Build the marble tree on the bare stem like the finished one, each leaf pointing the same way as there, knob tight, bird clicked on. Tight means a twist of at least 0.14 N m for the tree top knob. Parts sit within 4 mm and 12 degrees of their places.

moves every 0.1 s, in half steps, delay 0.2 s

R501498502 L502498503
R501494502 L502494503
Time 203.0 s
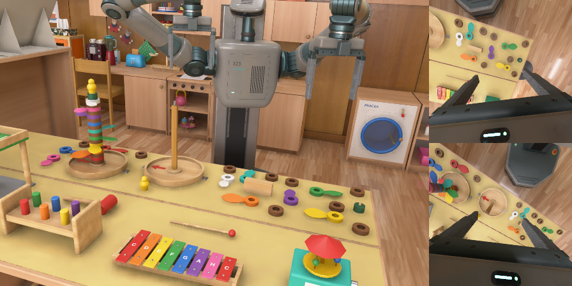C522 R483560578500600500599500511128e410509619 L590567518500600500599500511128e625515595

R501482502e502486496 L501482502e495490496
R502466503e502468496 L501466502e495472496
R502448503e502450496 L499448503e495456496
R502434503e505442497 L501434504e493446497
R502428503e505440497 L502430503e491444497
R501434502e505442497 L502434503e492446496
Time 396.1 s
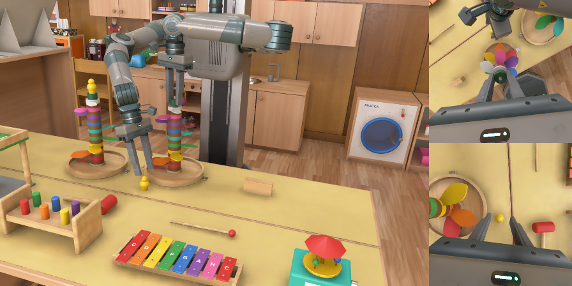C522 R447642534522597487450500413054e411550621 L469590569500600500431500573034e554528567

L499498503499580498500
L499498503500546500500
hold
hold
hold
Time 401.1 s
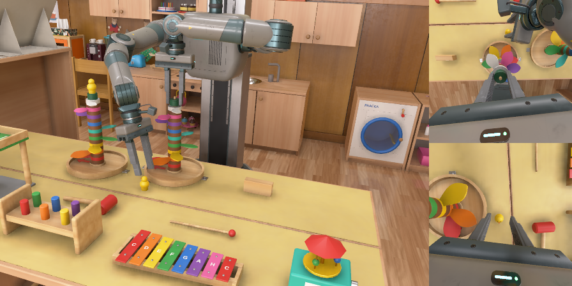C522 R447642534522597487450500413054e411550621 L469590569500600500402500521035e554527567

hold
R501516504500496500500 L499496503499502498540
R501536504500494500500 L499494503499502498540
R502556506500492500500 L498494501500502500524
R501562504500492500500 L500492500
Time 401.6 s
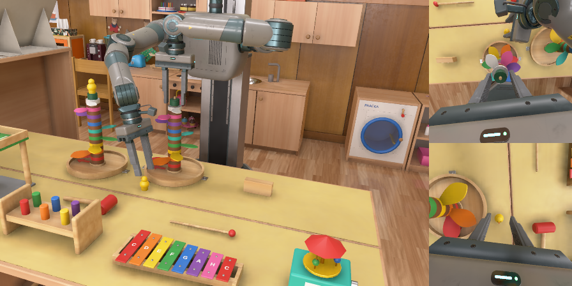C522 R447643534522597488451500413054e411551621 L469590569500600500403500523067e554526567

R499558506 L502480503
R501548504 L505462504
R499532503 L514432500
R499520503 L527406486
L550398456e538450510
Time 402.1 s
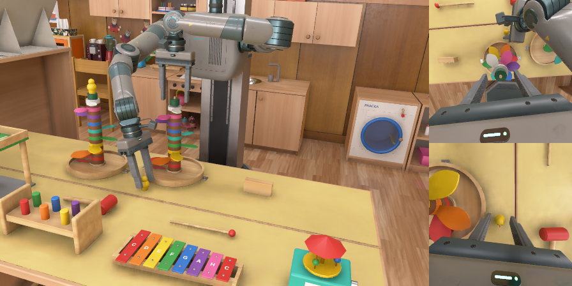C522 R447655534523597489455500411054e416560621 L469587569500600500403500524076e554525567

R501502504498500501460 L572404421
R499498503498500501460 L588416395
R499496503500500500460 L594426383
R499494503500500500490 L592436387
R501490504500500500490 L585444395e537484508
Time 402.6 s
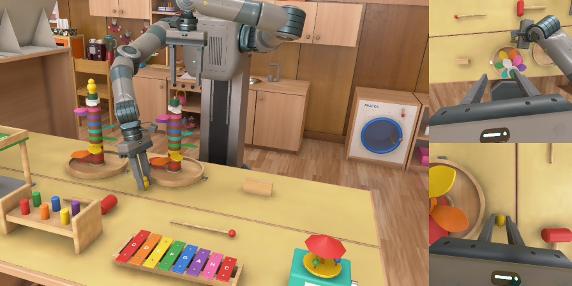C522 R447657534523597488455500411031e417562621 L481568556499600500403499524076e563517569

R497480507500502500490 L572452411499500498500e526476509
R491464508499504498500 L557458428e515464511
R477432516499510498500 L542470449e510468510
R463402523499516498500 L529478465
R446372535500526500500 L516486481
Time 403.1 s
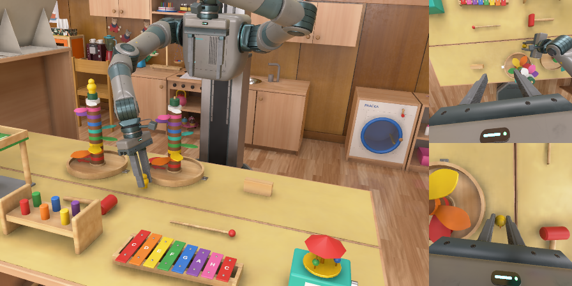C522 R447654535522597488454500411030e415560621 L497558537499600501403499524076e571512571

R434358546502532499500
R427350553502538499500
R423348558502542499500e407372562
R422348564502544499500e418370567
R426350569502546499500
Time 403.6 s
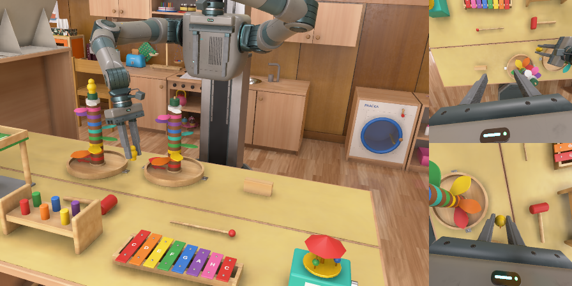C522 R435628542520597483437499422030e395539628 L500556533500600500403500524076e573509572

R432352577502550499500
R443354586502552499500
R470366597502556499500
R502380601503558501500e486378575
R545406596503556501500e518384551
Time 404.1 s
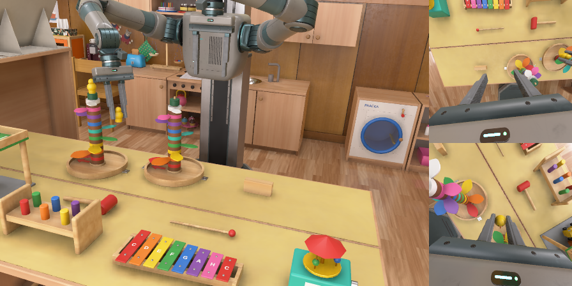C522 R421599556514596477415500448030e379512644 L499556533500600500403500524076e573509572

R580430581503554501500e549392525
R609448563503554501500
R626458544502554499500
R630460526500552500500
R630462515500550500500
